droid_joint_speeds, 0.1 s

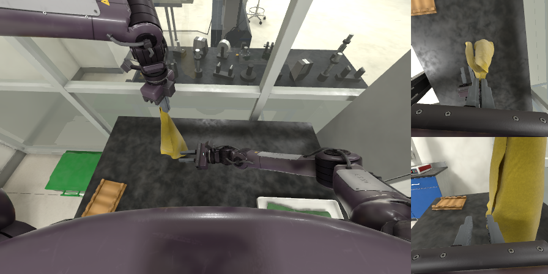R joints 46 28 -100 76 4 29 45, 425 107 966, 8 97 -23, 100 -8 0, 25. L joints 126 26 -126 99 -67 28 -134, 500 139 1213, 0 1 -100, 93 -38 0, 2. Torso joints 925. Base. Head 0 58. Camera 126 0 1621, 53 0 -85, 0 -100 0

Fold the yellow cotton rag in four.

[-0.03, -0.27, 0.07, -0.30, 0.00, 0.03, 0.01, 0.77, 0.00, 0.00, 0.00, 0.00, 0.00, 0.00, 0.00, 1.00, -0.001, 0.000, 0.000, 0.00, 0.00, 0.00]
